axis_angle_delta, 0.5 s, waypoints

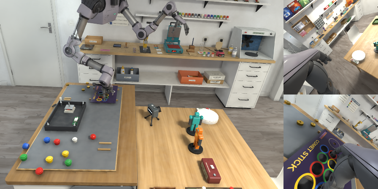R 139 -244 907, 0 0 -100, -30 96 0, 63, tips 15 -6 125, 25 99 126, 5 43 74, -11 40 66, -27 38 60. L 589 256 1362, 0 0 -100, -100 0 0, 96, tips 15 12 123, 26 -105 124, 5 -106 125, -16 -106 122, -40 -102 103. Base. Camera 766 -1527 1723, -22 85 -48, 96 29 7

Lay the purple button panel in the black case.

right position: 0.0 0.0 0.0; rotation: -0.65 -0.71 -0.26 0.1; gripper: 4.8; thumb: 0.0 1.2 0.0; index: -0.1 -1.3 0.0; middle: 0.0 0.1 0.0; ring: 0.0 0.0 -0.1; little: 0.0 0.0 -0.1
base: 0.0 0.0 0.0
